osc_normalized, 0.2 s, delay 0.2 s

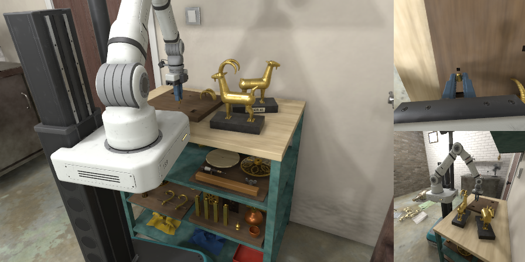R 8 498 76, -1 0 -100, 25 97 0, 13. Base. Camera 451 -588 497, -28 84 -46, 96 29 -6

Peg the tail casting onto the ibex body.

[0.229, 0.066, 0.183, -0.003, 0.006, 0.111, 1.00, 0.000, 0.000, 0.000]
